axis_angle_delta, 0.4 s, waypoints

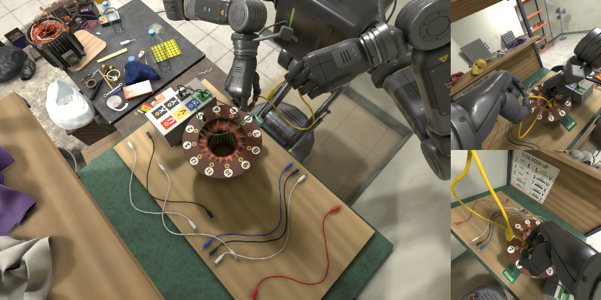R 397 72 270, -13 32 -94, 95 33 -2, 1, tips 18 34 107, 19 55 109, 7 45 63, -10 42 56, -22 41 51. L 371 155 421, 16 -34 -93, -91 31 -27, 0, tips 18 -39 107, 19 -51 108, 7 -45 63, -10 -43 56, -22 -42 51. Base. Camera 687 294 832, -23 -29 -93, -74 67 -2

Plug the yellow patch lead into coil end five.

right position: 2.7 -6.2 -4.2; rotation: -0.80 -0.30 -0.51 4.5; gripper: 0.1; thumb: 0.2 1.8 -1.1; index: 0.4 -1.7 -1.1; middle: 0.0 0.0 0.0; ring: 0.0 0.0 0.0; little: 0.0 0.0 0.0
left position: 2.4 -2.1 -3.1; rotation: -0.29 0.33 0.90 13.3; thumb: 0.2 -1.8 -1.2; index: 0.3 1.5 -1.2; middle: 0.0 0.0 0.1; ring: -0.1 0.0 0.0; little: 0.0 0.0 0.0
base: 0.0 0.0 0.0
